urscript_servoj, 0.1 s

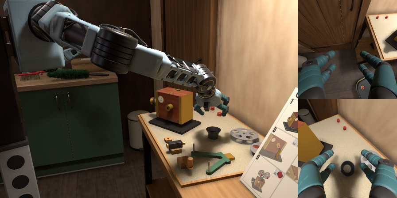R joints 39 73 -60 83 112 -30 39, 566 -402 124, 62 36 -70, 56 -83 7, 64, tips 19 -40 131, 19 40 131, -19 40 131, -19 -40 131. L joints 12 42 -12 121 44 -75 97, 521 219 209, 58 -28 -76, -42 -91 1, 57, tips 19 37 131, 19 -37 131, -19 -37 131, -19 37 131. Torso joints 825. Base. Camera -81 -1028 456, 48 82 -31, 85 -52 -5
servoj([0.6813, 1.2796, -1.0480, 1.4430, 1.9619, -0.5253, 0.6731]) # right
rq_move(109) # right
set_thumb([0.019, -0.040, 0.131]) # right
set_index([0.019, 0.040, 0.131]) # right
set_middle([-0.019, 0.040, 0.131]) # right
set_ring([-0.019, -0.040, 0.131]) # right
servoj([0.2012, 0.7247, -0.2118, 2.1158, 0.7732, -1.3150, 1.6865]) # left
rq_move(124) # left
set_thumb([0.019, 0.037, 0.131]) # left
set_index([0.019, -0.037, 0.131]) # left
set_middle([-0.019, -0.037, 0.131]) # left
set_ring([-0.019, 0.037, 0.131]) # left
set_torso([0.825])
set_base([0.000, 0.000, 0.0000])

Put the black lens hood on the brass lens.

servoj([0.6114, 1.2396, -1.0537, 1.3968, 1.9992, -0.3888, 0.7289]) # right
rq_move(108) # right
servoj([0.2033, 0.7240, -0.2137, 2.1142, 0.7724, -1.3155, 1.6858]) # left
rq_move(123) # left
set_middle([-0.019, -0.038, 0.131]) # left
set_base([0.000, 0.000, -0.0004])
